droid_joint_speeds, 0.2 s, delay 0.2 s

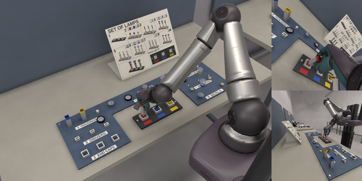R joints 37 62 55 126 -133 59 117, 484 50 80, 5 -6 -100, 99 -15 6, 4, tips 11 36 123, 15 64 125, 7 45 63, -10 43 56, -22 41 51. Torso joints 807. Camera -89 574 962, 55 -46 -70, -67 -75 -3

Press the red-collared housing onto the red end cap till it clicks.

[0.00, 0.00, 0.00, 0.01, 0.00, 0.01, 0.00, 1.00, 0.000, 0.000, 0.000, 0.000, 0.000, 0.000, 0.000, 0.000, 0.000, 0.000, 0.000, 0.000, 0.000, 0.000, 0.000, 0.000]
